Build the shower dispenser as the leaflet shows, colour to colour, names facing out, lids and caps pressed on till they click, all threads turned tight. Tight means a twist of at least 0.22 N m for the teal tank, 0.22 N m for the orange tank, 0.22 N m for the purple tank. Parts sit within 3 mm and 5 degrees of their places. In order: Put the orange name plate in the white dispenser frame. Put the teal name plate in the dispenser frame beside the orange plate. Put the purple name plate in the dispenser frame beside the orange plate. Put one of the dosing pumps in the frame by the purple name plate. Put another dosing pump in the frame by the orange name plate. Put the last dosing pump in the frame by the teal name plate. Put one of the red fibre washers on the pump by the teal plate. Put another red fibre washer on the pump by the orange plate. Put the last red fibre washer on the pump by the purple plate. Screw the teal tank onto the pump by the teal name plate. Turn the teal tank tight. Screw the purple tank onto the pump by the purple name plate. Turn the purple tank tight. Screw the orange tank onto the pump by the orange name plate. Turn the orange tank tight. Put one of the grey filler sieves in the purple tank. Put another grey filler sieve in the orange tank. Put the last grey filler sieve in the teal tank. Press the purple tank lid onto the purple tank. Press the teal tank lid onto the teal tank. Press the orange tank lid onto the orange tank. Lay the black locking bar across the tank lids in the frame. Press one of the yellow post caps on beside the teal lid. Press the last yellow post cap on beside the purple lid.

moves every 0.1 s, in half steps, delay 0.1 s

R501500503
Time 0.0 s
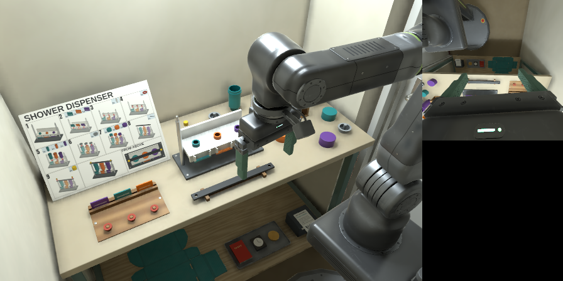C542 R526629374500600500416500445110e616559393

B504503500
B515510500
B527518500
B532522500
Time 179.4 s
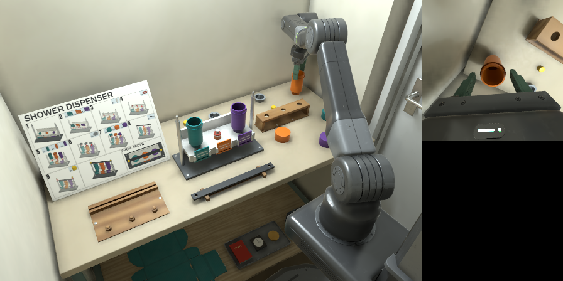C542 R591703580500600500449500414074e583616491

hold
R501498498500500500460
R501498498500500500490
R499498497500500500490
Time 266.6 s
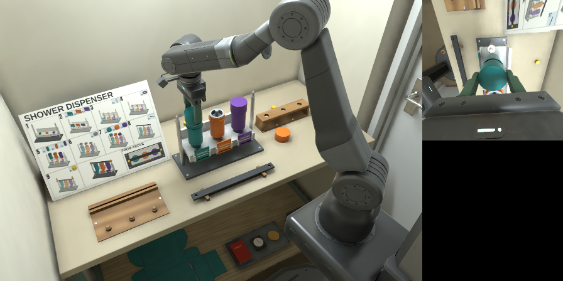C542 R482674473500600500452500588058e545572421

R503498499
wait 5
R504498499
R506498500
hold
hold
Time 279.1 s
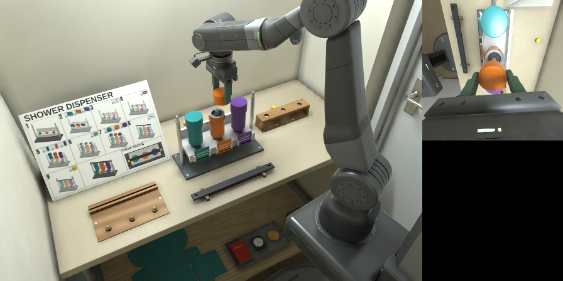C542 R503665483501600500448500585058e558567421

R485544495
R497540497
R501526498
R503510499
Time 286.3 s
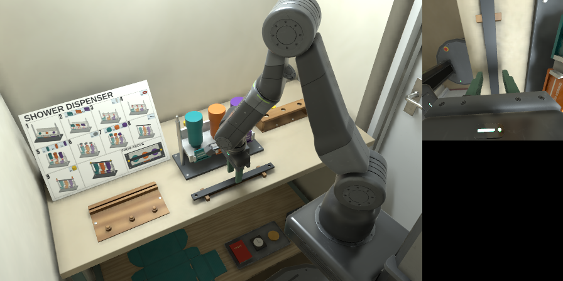C542 R515717445500600500455500589042e540574417

R499530502
R499530502
R502522501
R503512499
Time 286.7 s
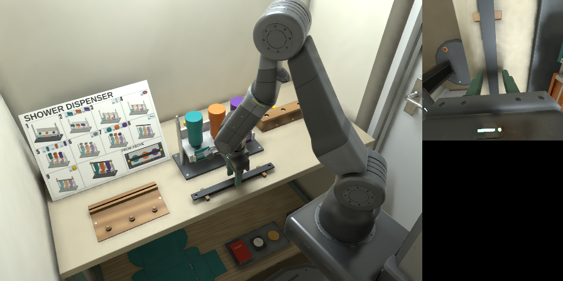C542 R514722445500600500455500589042e535577419

hold
hold
R502498501500500500460
R502500501500500500460
R503500499500500500460
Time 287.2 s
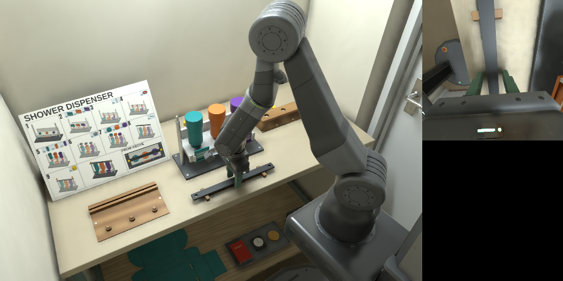C542 R514723445500600500455500589042e534578419

R503498499500500500466
hold
hold
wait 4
R502478501
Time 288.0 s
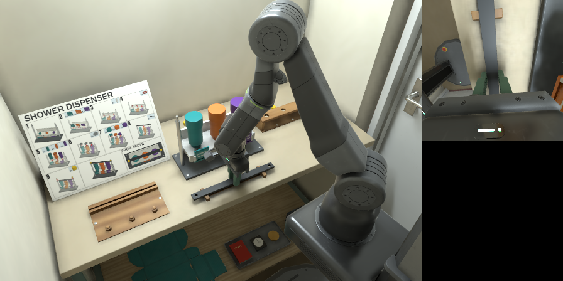C542 R514723445500600500455500589023e534578419

R501452503
R498424512
R493406525
R489396538
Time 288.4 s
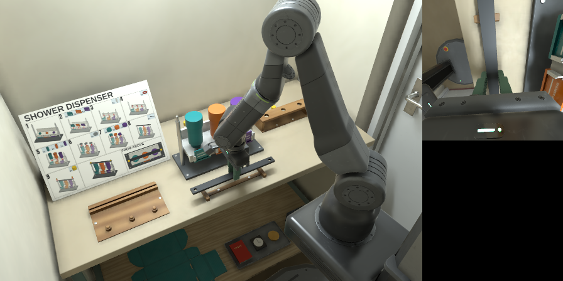C542 R514711447500600500455500589023e547570415

R484394547
R482394551
R484394554
R483396555
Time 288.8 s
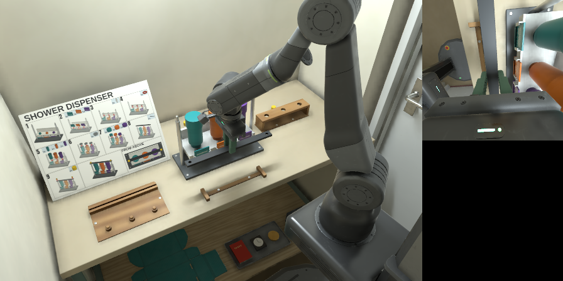C542 R510691456500600500455500589023e558565413

R480402557
R479414561
R478428562
R478446562
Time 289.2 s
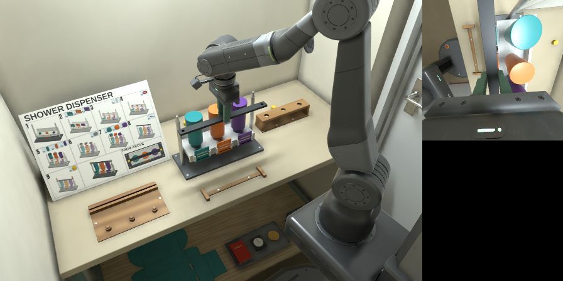C542 R506670468500600500455500589023e563564413

R480464557
R484492545
R491516533
R496526518
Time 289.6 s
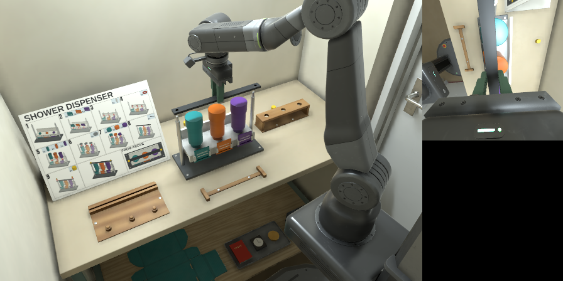C542 R502662481500600500455500589023e559566419

R500522506
R503512499
hold
hold
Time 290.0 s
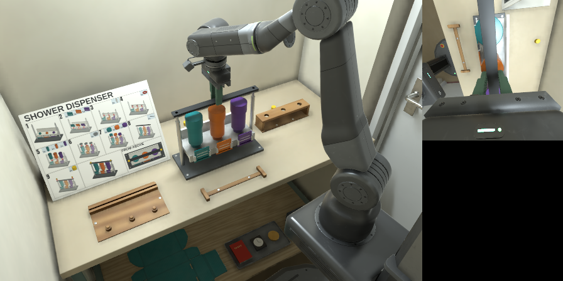C542 R501667483500600500455500589023e557567421

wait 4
R503500499
R501504498
R501508498
R503508499
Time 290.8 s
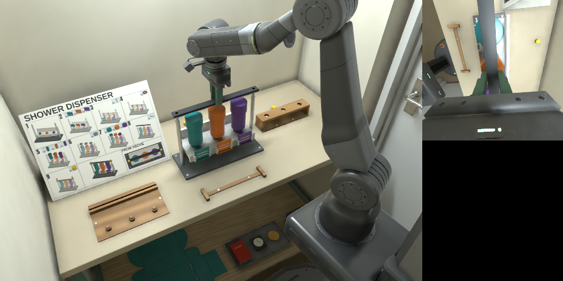C542 R501668483500600500455500589023e557567422

R503508499
R503508499
R503508499
R503508499
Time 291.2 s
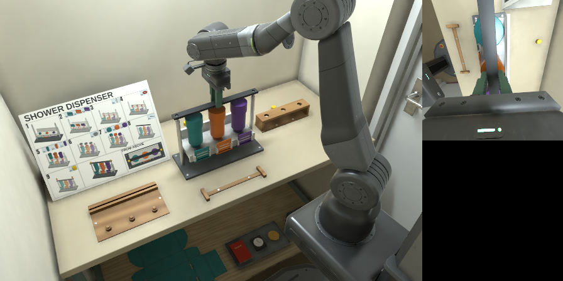C542 R501670483500600500455500589023e556568422

R503508499
R503508499
R503508499
R503508499
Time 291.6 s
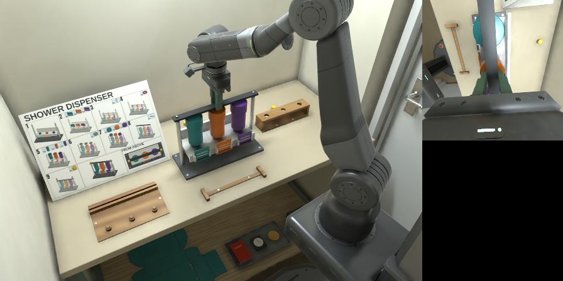C542 R501672483500600500455500589023e555568423

R501506498
hold
hold
hold
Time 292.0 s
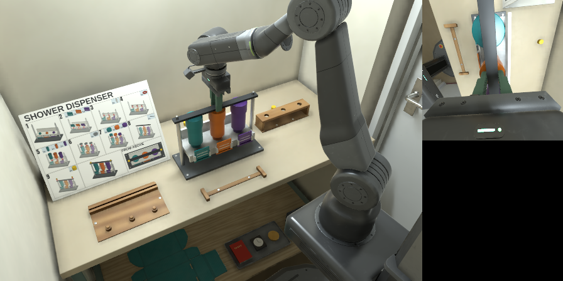C542 R501674483500600500455500589023e554569423

R503500499500500500515
hold
hold
hold
R503498499
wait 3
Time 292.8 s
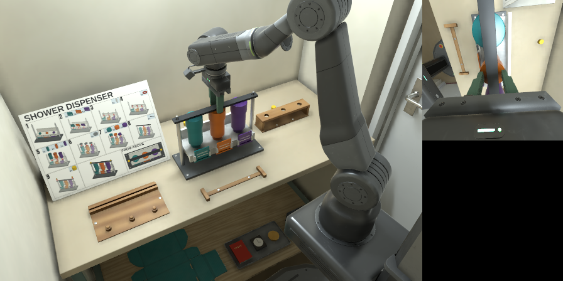C542 R501674483500600500455500589038e554569423

R503478499
R502456501500500500497
R495450509
R485462520
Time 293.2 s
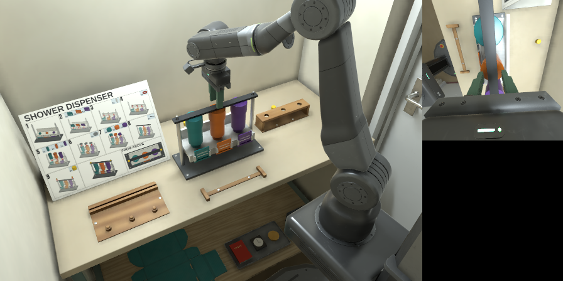C542 R500667484500600500455500589035e556568422

R469492542500502500500
R456522561
R447548575
R442562582
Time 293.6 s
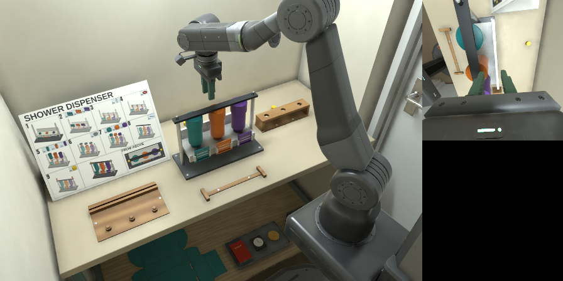C542 R491670496501600500455500590035e546575431

R442570582502502501500
R441574579
R444574578501502503500
R446576577
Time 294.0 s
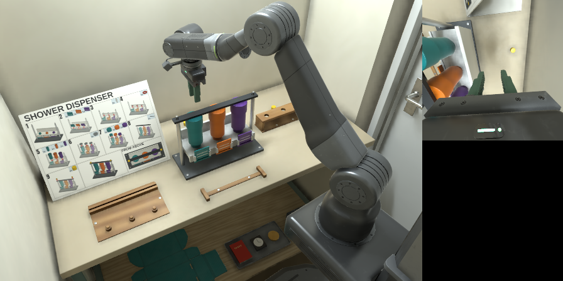C542 R480684512501600500456500590035e535587443

R451574568
R460572554
R476572534502502501500
R487574519
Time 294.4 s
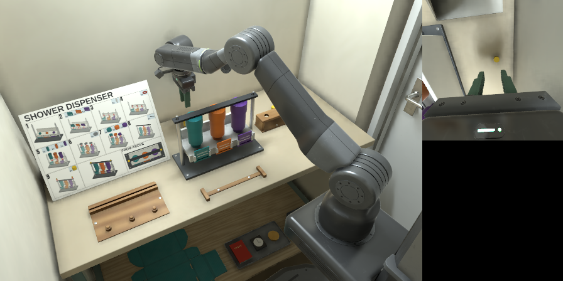C542 R469702526500600500457500590035e522610457

R495572509
R499568502
R503550499
R503530499
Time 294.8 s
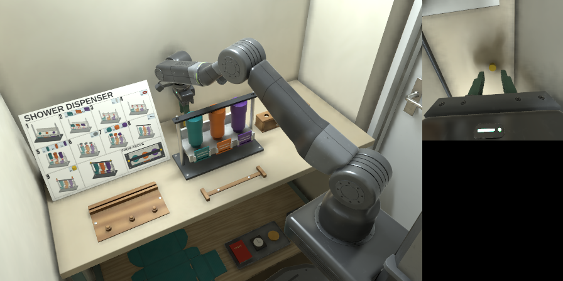C542 R468717527500600500458500591035e519618460

R503512499
hold
R503498499
hold
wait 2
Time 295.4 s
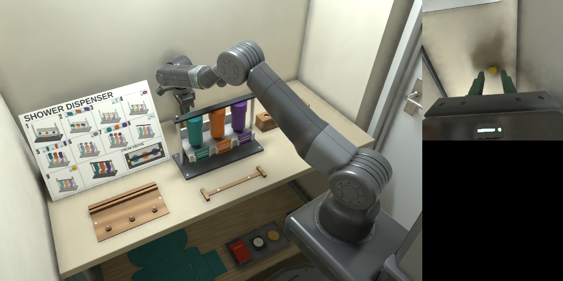C542 R469719527500600500458500591035e519619460

hold
R500516500
R500534500
R501538498
R503526499
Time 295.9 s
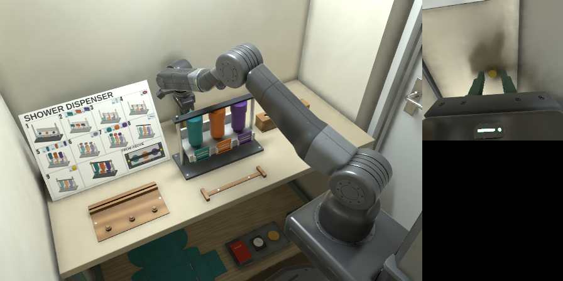C542 R468723527500600500458500591035e518621461

R503512499
hold
hold
R503498499500500500465
hold
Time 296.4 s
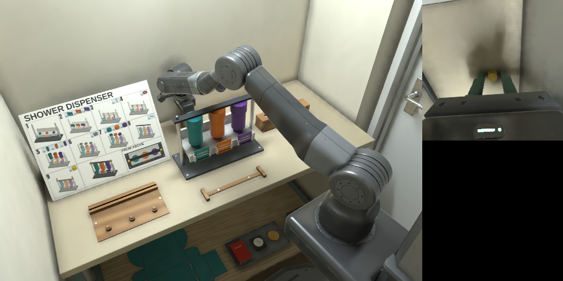C542 R468726527500600500458500591035e517623462

hold
hold
hold
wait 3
R503476499
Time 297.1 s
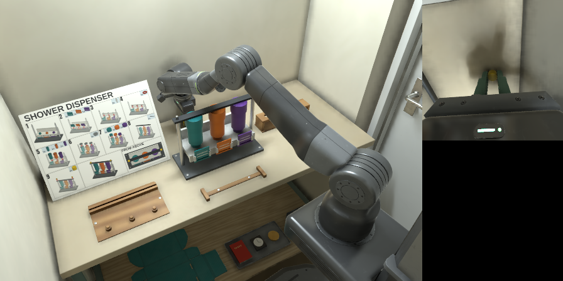C542 R468726527500600500458500591019e517623462

R503450499
R503416499
R501394498
R501382496
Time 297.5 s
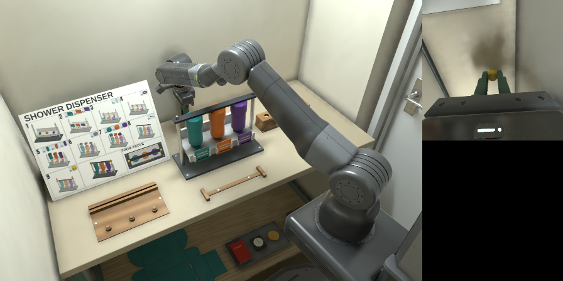C542 R468710527500600501458499591019e520615459

R501386490
R501402477
R502420463498498499500
R504430440
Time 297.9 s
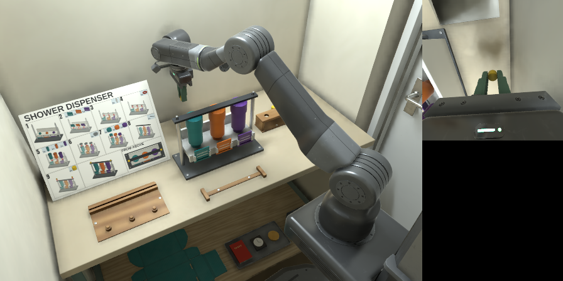C542 R468691524500600500457500591019e524606455

R503434417500498500500
R504438402
R504442396500498500500
R503444393
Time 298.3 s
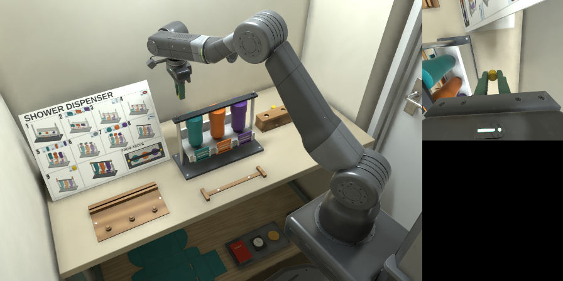C542 R469676503500600501456499590019e530588439

R503444393498498499500
R504444396498496499500
R504448402
R504460415
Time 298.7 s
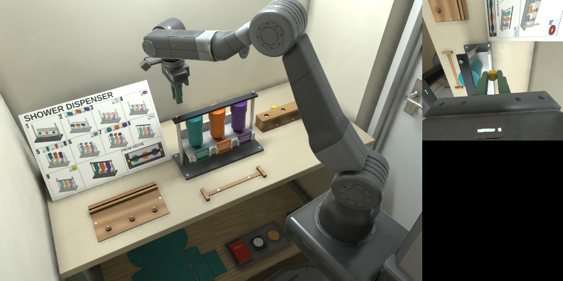C542 R469664480500600501454500589019e538577425

R503474429
R504498446498498499500
R505518461
R503524480
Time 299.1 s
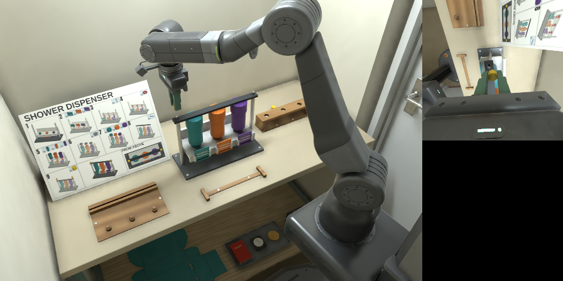C542 R469662469500600500453500588019e541574419

R503520492
R503512499
hold
hold
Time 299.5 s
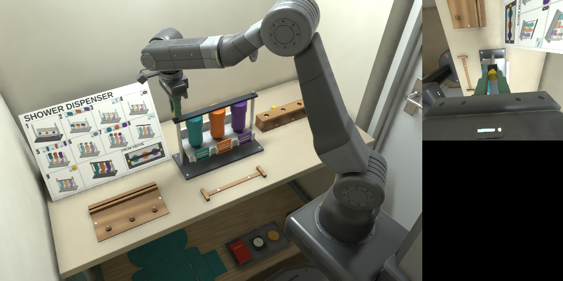C542 R469666467501600500453501588019e540574418

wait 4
R504500499
R504504499
R504508499
R503508499
R503508499
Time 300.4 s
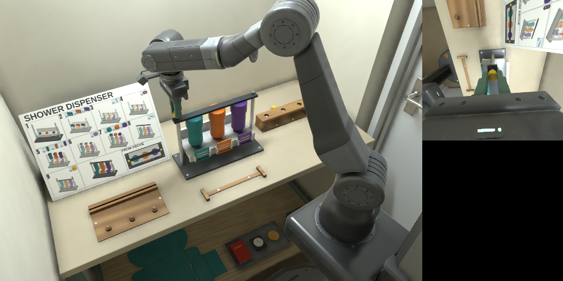C542 R469668467501600500453501588019e540574418

R503508499
R503508499
R503508499
R503510499
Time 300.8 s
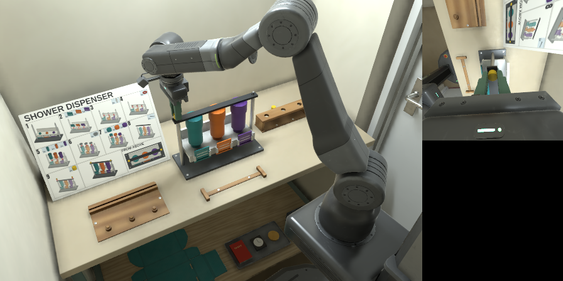C542 R469670467501600500453501588019e539575419

R503510499
R503510499
R503514499
R503516499500500500500
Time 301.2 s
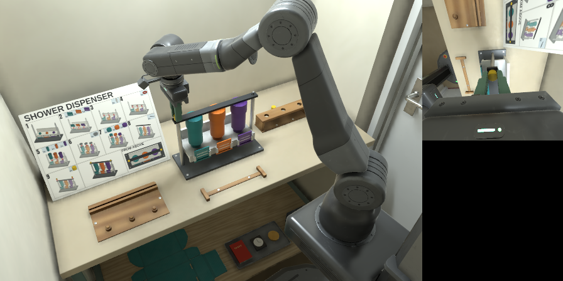C542 R469671467500600500453500588019e539575419

R503520499
R503522499
R502500501
hold
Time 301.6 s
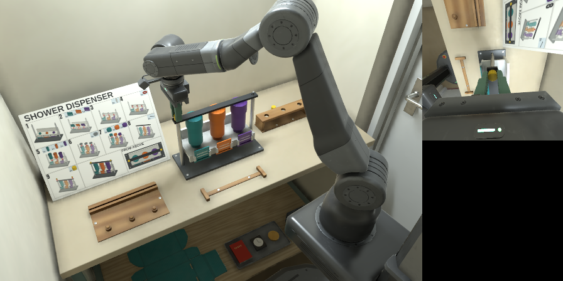C542 R469671467500600501453499588019e539575419

hold
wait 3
R503500499500500500515
hold
hold
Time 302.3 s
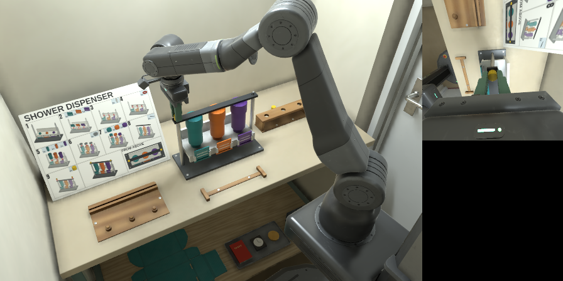C542 R469671467500600500453500588019e539575419

hold
hold
hold
hold
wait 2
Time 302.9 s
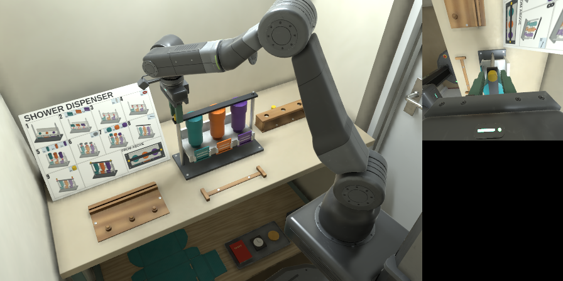C542 R469671467500600500453500588034e539575419

R503478499
R504458499500500500503
R509448503
R517452512
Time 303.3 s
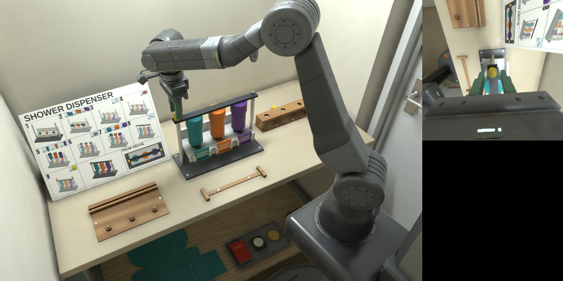C542 R470664467500600500453500588034e541573418

R533466528
R550484540
R566500554
R577512565
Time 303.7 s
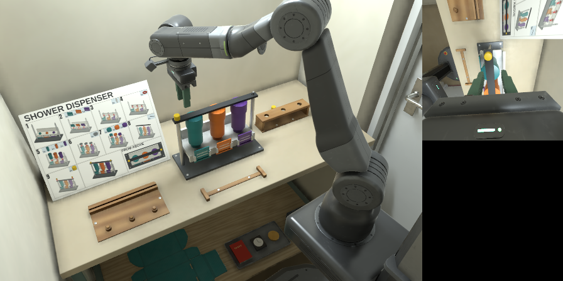C542 R479660476500600500453500588037e547571420

R585520574
R588522577
R592522576
R590522576
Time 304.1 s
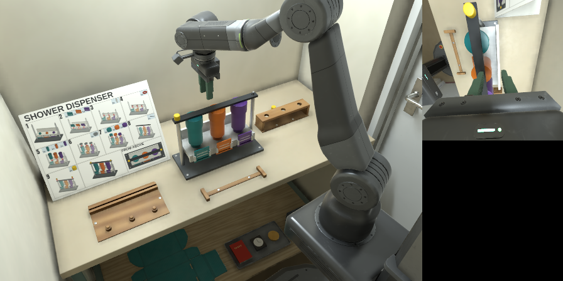C542 R495664490500600500453500588037e551571425

R588522575
R587522574
R583530571
R580538568
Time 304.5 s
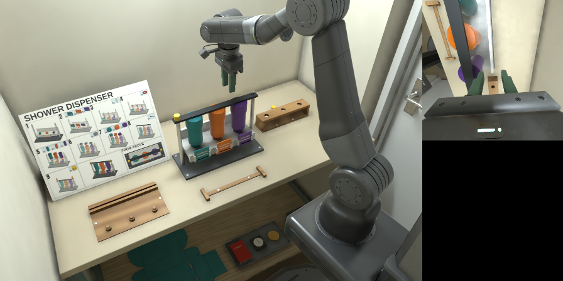C542 R516671509500600500453500588037e557572436

R576550567
R577558565502502501500
R575564564
R575566564
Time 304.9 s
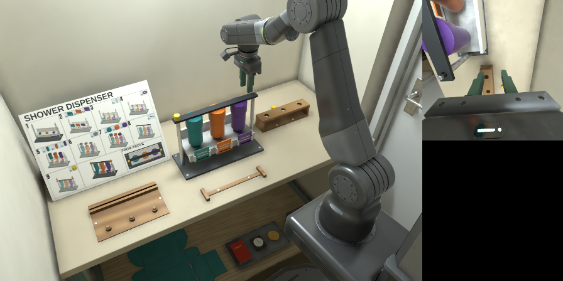C542 R531681522500600500454500589037e559576445

R575566564
R575566564
R573566563
R571564563
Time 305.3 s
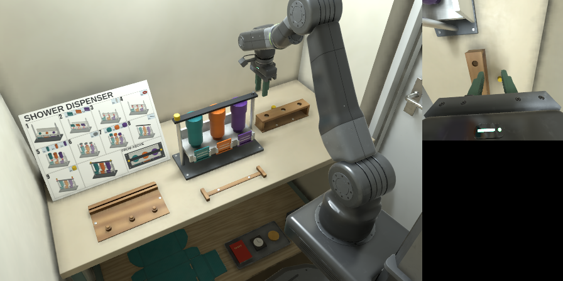C542 R547696536500600500454500589037e562584459

R566562554
R554560546
R536558531
R523554519
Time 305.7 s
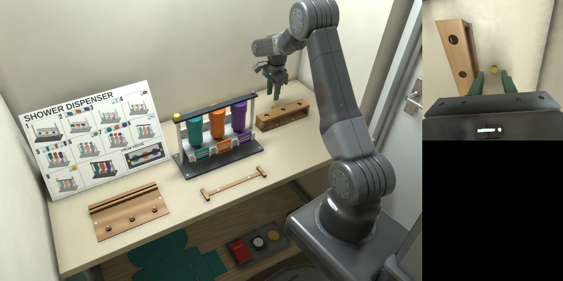C542 R560710548500600500454500589037e566594472

R512540508
R504526499
R499512497
R499502497
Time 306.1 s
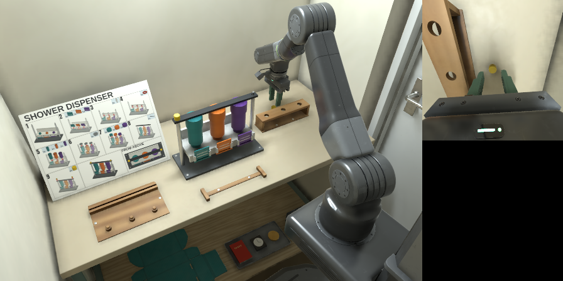C542 R562719550500600500454500589037e567601478

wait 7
R499498497
hold
hold
R499498497
hold
R499502497
R499516497
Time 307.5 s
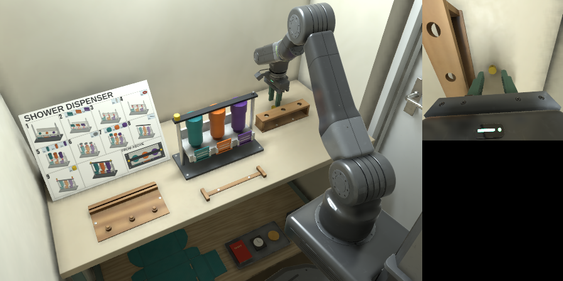C542 R562718550500600500454500589037e566601478

R499532496
R499534497
R499526497
R501514498
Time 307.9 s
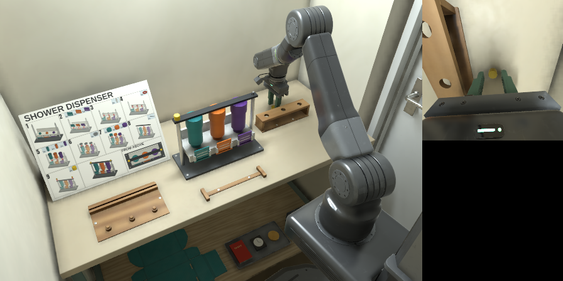C542 R562725549500600500454500589037e566604480

hold
R501498498
R499498497500500500463
R499498497
hold
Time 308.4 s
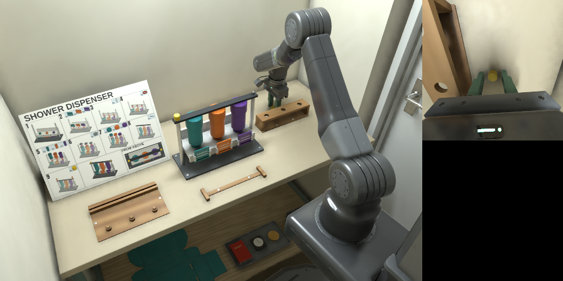C542 R562726549500600500454500589037e566605481

hold
hold
hold
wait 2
R499478497
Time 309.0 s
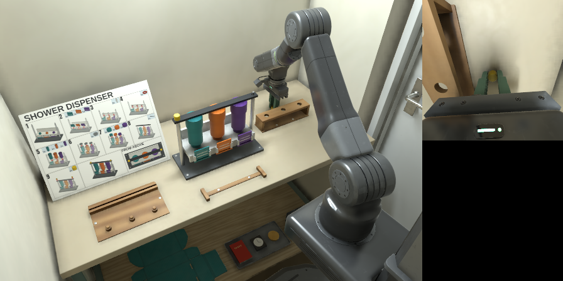C542 R562726549500600500454500589019e565605481

R498456495
R493434483
R485424469
R472416452
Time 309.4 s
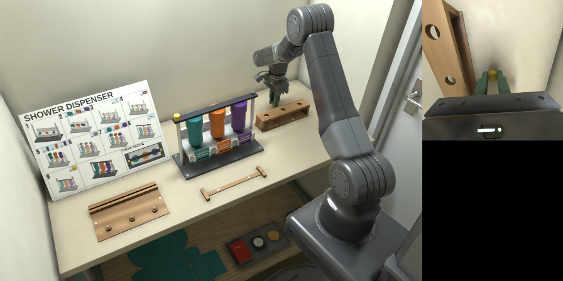C542 R561718548500600500454500589019e566599477

R463412434
R460410427
R458412424
R458414424498502499500
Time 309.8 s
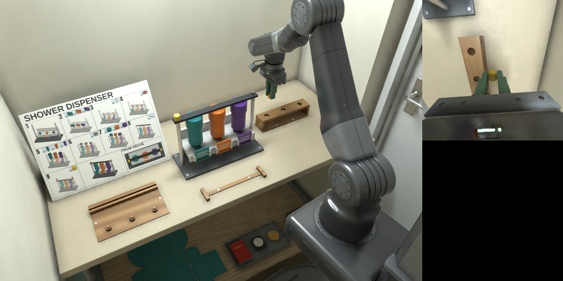C542 R554699536500600501454499589019e565585462

R458414424
R458414426
R458414426
R458416424
